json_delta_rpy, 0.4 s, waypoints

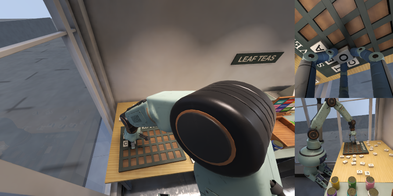R 332 341 63, 4 6 -100, -70 71 2, 32, tips 0 -24 146, 21 12 146, -21 12 146. Base. Camera 62 220 671, 74 9 -66, 12 -99 0

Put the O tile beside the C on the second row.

{"arm": {"position": {"x": -1.8, "y": 6.9, "z": -4.0}, "rotation": {"roll": 0.5, "pitch": 0.1, "yaw": 1.0}, "grip": 0.12, "thumb": {"thumb_x": 0.0, "thumb_y": 7.8, "thumb_z": -3.2}, "index": {"index_x": -9.8, "index_y": -5.3, "index_z": -4.2}, "middle": {"middle_x": 10.8, "middle_y": -6.2, "middle_z": -5.1}}, "base": {"forward": -0.2, "left": 0.0, "turn_left": 0.0}}
